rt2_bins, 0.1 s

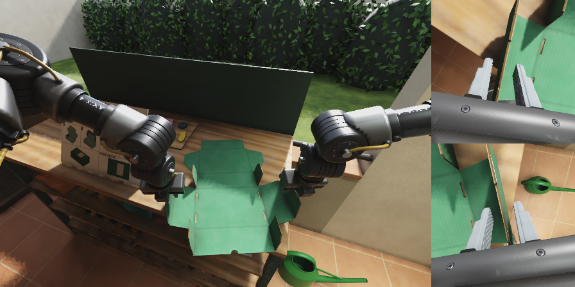R 522 -220 960, 34 -1 -94, 9 -99 4, 30. L 486 168 960, 34 6 -94, 9 -100 -3, 30. Base. Head 3 39. Camera 135 5 1454, 78 4 -63, 5 -100 0

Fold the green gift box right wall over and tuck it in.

0 126 129 142 128 128 128 185 128 126 142 128 128 128 185 128 128 128 128 128
